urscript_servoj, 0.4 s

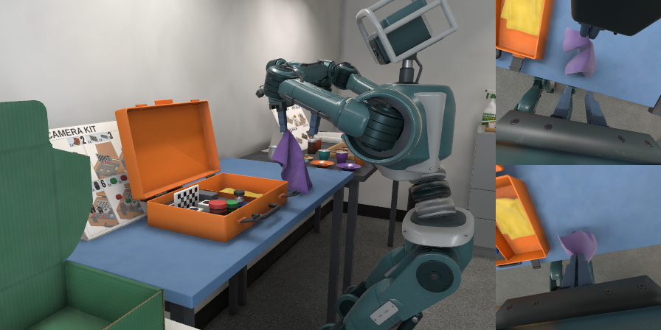R joints 115 32 -99 92 -62 98 58, 439 -128 221, -14 -1 -99, 4 -100 0, 2. L joints 108 -10 -81 87 99 -98 101, 334 -141 219, 14 0 -99, 4 -100 0, 26. Torso joints 335. Base. Camera -136 1273 417, 44 -87 -21, -89 -46 1
servoj([2.0015, 0.5525, -1.7283, 1.6076, -1.0821, 1.7098, 1.0054]) # right
rq_move(250) # right
servoj([1.8799, -0.1770, -1.4102, 1.5236, 1.7318, -1.7112, 1.7676]) # left
rq_move(194) # left
set_torso([0.335])
set_base([0.000, 0.000, 0.0000])

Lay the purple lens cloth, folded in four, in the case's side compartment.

servoj([2.0436, 0.5466, -1.7023, 1.5783, -1.0586, 1.7593, 0.9742]) # right
rq_move(248) # right
servoj([1.9794, -0.1619, -1.3887, 1.5213, 1.8170, -1.7206, 1.7363]) # left
rq_move(162) # left
